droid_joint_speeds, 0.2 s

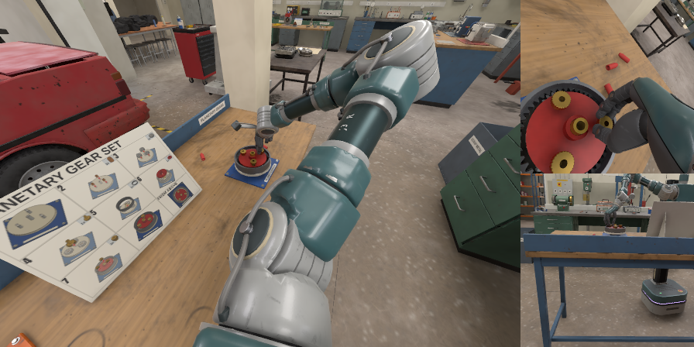R joints 47 129 -86 110 58 -38 86, 190 -668 927, 2 0 -100, 27 -96 1, 12, tips 21 32 123, 26 55 125, 6 63 126, -10 43 56, -22 42 51. Torso joints 671. Base. Head -78 46. Camera 67 -85 1394, 14 -68 -72, -98 -21 0

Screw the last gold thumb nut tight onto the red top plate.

[0.02, -0.06, 0.08, 0.05, -0.05, -0.38, 0.42, 1.00, -0.011, 0.000, 0.002, -0.002, -0.006, -0.003, 0.000, -0.011, -0.004, 0.000, 0.000, 0.000, 0.000, 0.000, 0.000, 0.000, 0.001, -0.001, 0.00, 0.00, 0.00]
